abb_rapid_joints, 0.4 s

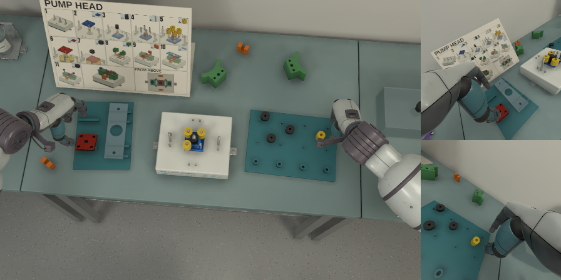R joints 144 64 -104 114 68 -67 56, 763 -304 98, 0 0 -100, 100 -3 0, 19, tips 21 31 153, 22 85 155, 8 55 92. L joints -14 99 61 110 100 -60 18, 683 413 160, -5 -20 -98, -97 24 0, 43, tips 21 -15 153, 21 -101 154, 8 -55 93. Torso joints 292. Base. Camera 250 21 1437, 32 2 -95, 8 -100 1
T_ROB_R: MoveAbsJ [144.0,64.4,-103.6,113.5,68.4,-66.6,56.1], vmax, fine, tool0;
T_ROB_R: g_MoveTo 18.7;
T_ROB_R: Set_thumb [20.9,30.6,153.5];
T_ROB_R: Set_index [22.4,84.9,155.3];
T_ROB_R: Set_middle [8.4,54.5,92.5];
T_ROB_L: MoveAbsJ [-13.9,98.5,60.9,110.5,99.9,-59.7,18.1], vmax, fine, tool0;
T_ROB_L: g_MoveTo 42.9;
T_ROB_L: Set_thumb [21.3,-14.6,153.2];
T_ROB_L: Set_index [21.3,-101.0,154.4];
T_ROB_L: Set_middle [8.4,-54.7,93.0];
Set_torso [292.2];
Set_base [0.0,0.0,0.0];

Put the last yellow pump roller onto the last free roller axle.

T_ROB_R: MoveAbsJ [140.4,62.9,-104.4,114.4,64.0,-64.8,60.2], vmax, fine, tool0;
T_ROB_R: Set_thumb [21.2,30.9,153.5];
T_ROB_R: Set_index [22.2,84.7,155.2];
T_ROB_R: Set_middle [8.1,53.9,92.3];
T_ROB_L: MoveAbsJ [-13.8,98.5,60.9,110.5,99.9,-59.7,18.2], vmax, fine, tool0;
T_ROB_L: g_MoveTo 43.1;
T_ROB_L: Set_thumb [21.3,-14.2,153.2];
T_ROB_L: Set_index [21.3,-100.7,154.4];
T_ROB_L: Set_middle [8.5,-54.7,93.1];
Set_base [0.0,0.1,0.0];
